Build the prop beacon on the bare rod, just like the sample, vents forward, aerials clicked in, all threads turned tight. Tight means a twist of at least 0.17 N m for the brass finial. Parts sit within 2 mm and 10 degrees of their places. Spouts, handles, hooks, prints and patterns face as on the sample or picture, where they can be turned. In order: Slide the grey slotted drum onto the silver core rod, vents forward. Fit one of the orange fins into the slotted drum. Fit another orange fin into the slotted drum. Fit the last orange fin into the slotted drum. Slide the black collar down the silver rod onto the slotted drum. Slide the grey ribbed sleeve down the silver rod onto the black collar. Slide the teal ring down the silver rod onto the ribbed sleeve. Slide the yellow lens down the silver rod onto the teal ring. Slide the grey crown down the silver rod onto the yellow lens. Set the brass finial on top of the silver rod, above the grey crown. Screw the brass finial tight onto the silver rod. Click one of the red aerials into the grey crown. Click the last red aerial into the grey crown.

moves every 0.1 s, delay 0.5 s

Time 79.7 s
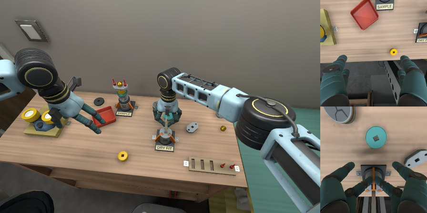C553 R509645338499598481600500492081t518451631i519548631m481508628r481492628e557571291 L436605313500600500599500485112t519566631i519434631m481434631r481566631e379550263

Rt500506500i500494500m500506503r500493503
Rt500512500i500488500
R501500498t500512500i500488500r500494503
R501499498t500512500i500488500
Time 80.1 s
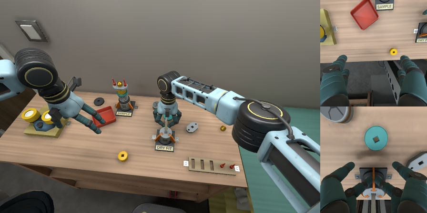C553 R509647339499598481600500491081t518451631i519548631m481508628r481492628e556572291 L436605314500600500599500485112t519566631i519434631m481434631r481566631e379550264

Rt500512500i500488500
Rt500512500i500488500
Rt500512500i500488500
Rt500512500i500488500
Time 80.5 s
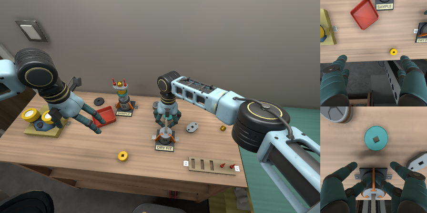C553 R509647339499598481600500492059t518463631i519538631m481513631r481487631e556572291 L436605313500600500599500485112t519566631i519434631m481434631r481566631e379550263

Rt500501499i500498499m500500499r500501499
Rt500508497i500486495m500488494r500513494
R501495502t500505497i500490496m500491495r500510495 L499501502499504500500t500488500i500512500m500512500r500488500
R502488509t500497500i500500499m500505500r500496500 L497503508498511501500
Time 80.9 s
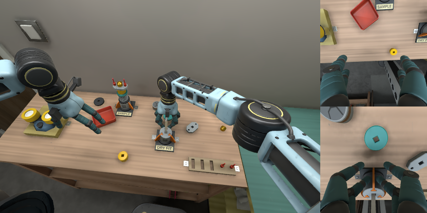C553 R509647339499598481600500492034t518476631i519526631m481513631r481486631e556572291 L436605313500600500599500485112t519566631i519434631m481434631r481566631e379550263

R508480518501498500500t500485502i500516502m500520502r500480502 L493507517495522502500t500489500i500511500m500511500r500489500
R518473526501495500500t500482502i500520503m500524502r500476502 L489512527493533503500t500489499i500510499m500510499r500489499
R533474526502489500500t500488501 L486515536491542505500t500489500i500511500m500511500r500489500
R548481520504483500500 L485517541491547506500t500490500i500511500m500511500r500489500
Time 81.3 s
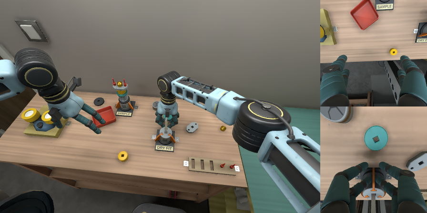C553 R509646339499598481600500491011t518485629i519513628m481509629r481491629e556572291 L436606314500600499598500483103t519559632i519440632m481440632r481560632e379550264

R561487513505478501500e549490505 L485518543491550508500t500491500i500514500m500514500r500487500
R567492509506476501500e558490500 L487518544492551510500t500497500i500503500m500503500r500497500
R569493507505475501500 L488518545494552511500t500489499i500515499m500515499r500485499e527497538
R568494506505475501500 L487518545496552512500t500501500i500498500m500498500r500501500e526498533
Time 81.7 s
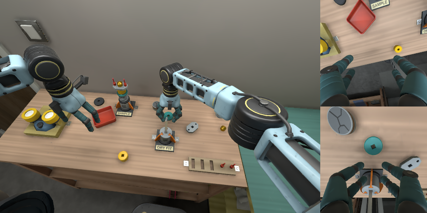C553 R516638347500598482600500499047t518467631i519531631m481531631r481469631e553568292 L432610323495599491585500447076t519545631i519453631m481453631r481547631e382549271

R568493507505474501500 L487518545498553513500i500497500m500497500e524500528
R568494507505474502500 L489518544500553513500e520503522
R568493507505475502500 L491519544502553513500e516502516
R567494507504476503500 L492519543504552513500
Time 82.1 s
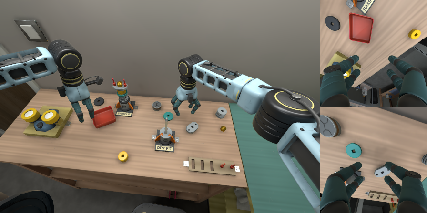C553 R535636351502599489597500523050t518467631i519533631m481533631r481467631e571564292 L427616337480597488547499412060t519538631i519462631m481462631r481538631e389549285

R561498506504478502500 L492519542506552512500
R552505505503481502500 L493518542508552511500
R537512503502486501500 L493519541509553510500
R521515501501492501500 L492519539510552509500
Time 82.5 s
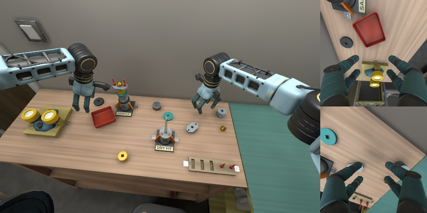C553 R560634355502600496584500554050t518467631i519533631m481533631r481467631e587562288 L422623354463593507480499402065t519540631i519460631m481460631r481540631e396549293

R508513500 L493521535511548507500e492507492
R502508499 L493523528510541505500
L496523519508530503500
L498521510505518501500
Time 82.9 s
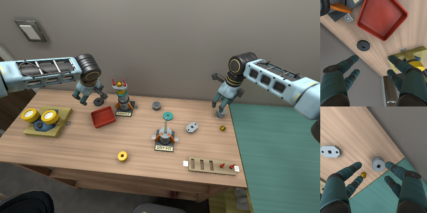C553 R576635357500600500572500570050t518467631i519533631m481533631r481467631e594563284 L419629368463587533434500425065t519541631i519459631m481459631r481540631e397551294

L500516504
L501510500501503500500
hold
hold
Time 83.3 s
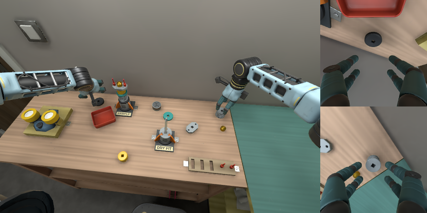C553 R578638357500600500570500572050t518467631i519533631m481533631r481467631e594565284 L418637380480580557405499468065t519541631i519459631m481459631r481540631e395554291

hold
hold
hold
hold
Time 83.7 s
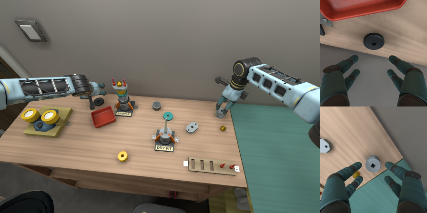C553 R578639357500600500570500572050t518467631i519533631m481533631r481467631e594565284 L418641381483579559404500473065t519541631i519459631m481459631r481540631e395556292

L500506499
L500514499
L500521499
L500523499
L500520499
L500515498
L500508498
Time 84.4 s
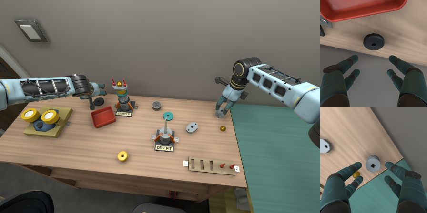C553 R578639357500600500570500572050t518467631i519533631m481533631r481467631e594565284 L418643381483579559404500473065t519541631i519459631m481459631r481540631e396557292

L501504499
hold
hold
hold
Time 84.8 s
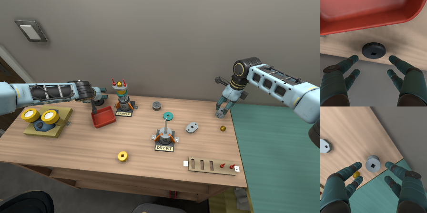C553 R578639357500600500570500572050t518467631i519533631m481533631r481467631e594565284 L417650381483579559404500472065t519541631i519459631m481459631r481540631e398560294

hold
hold
Lt500488500i500511500m500511500r500488500
Li500512500
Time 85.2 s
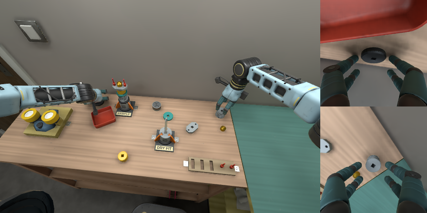C553 R578639357500600500570500572050t518467631i519533631m481533631r481467631e594565284 L417651381483579559404500473065t519541631i519460631m481459631r481540631e399561294

Lt500489500i500512500m500512500r500489500
Lt500499499i500503499m500503499r500497499
Lt500496499i500508499m500505499r500495499
Lt500493499i500512498m500508498r500492498
L500494497t500493499
L502485495t500490498i500515497m500508498r500492498
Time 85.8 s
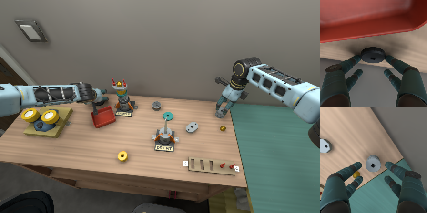C553 R578639357500600500570500572050t518467631i519533631m481533631r481467631e594565284 L417651381483579559404500473051t518532631i519465632m481470631r481529631e399561294

L510475485i500516498m500506499r500494499
L522470470501501500500i500516497e485485488
L533471454
L541473444
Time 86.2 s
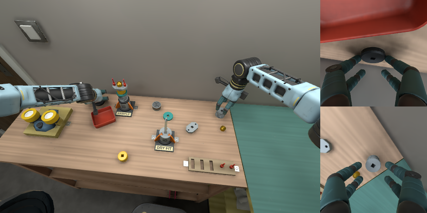C553 R578639357500600500570500572050t518467631i519533631m481533631r481467631e594565284 L417651381483579559404500473049t518531631i519466631m481476630r481523630e398561294

L546474441500501500500
L550473442
L553473446500502500500
L557471452e512495514
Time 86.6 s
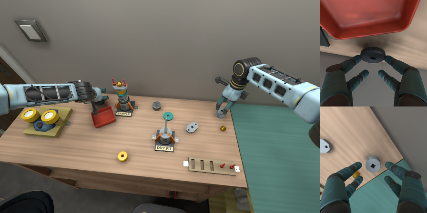C553 R578638357500600500570500572050t518467631i519533631m481533631r481467631e595564284 L423642373483579560404500473048t518531631i519466631m481482629r481518629e393556289

L562469459e521493525
L566468466500501500500e534492535
L569467472e541493539
L570467475500502500500e550492540
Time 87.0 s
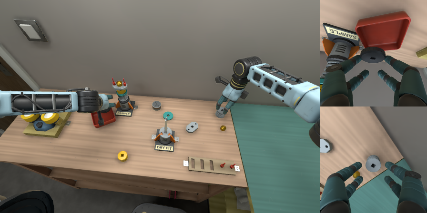C553 R578638357500600500570500572050t518467631i519533631m481533631r481467631e594564284 L439633354484578560403500474048t518531631i519466631m481482629r481517629e390554286

L571466476e556492539
Re498499501 L570466476e561491534
L570467476500501500500e564491530
Re498501501 L569467476500502500500e567491523
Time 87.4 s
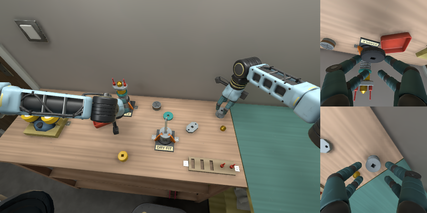C553 R578638357500600500570500572050t518467631i519533631m481533631r481467631e594565284 L463622341485578561403500476048t518531631i519466631m481482629r481517629e399552295

L564472478e565493516
L556480480
L542491485
L525502490
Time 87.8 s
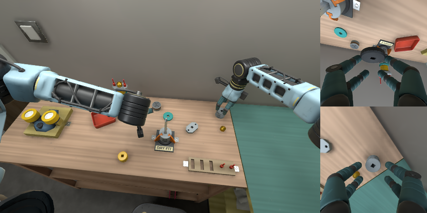C553 R578639357500600500570500572050t518467631i519533631m481533631r481467631e594565284 L487611333485578561403500477048t518531631i519466631m481482629r481517629e418550308

L510509495
L501508498
L499505499
hold
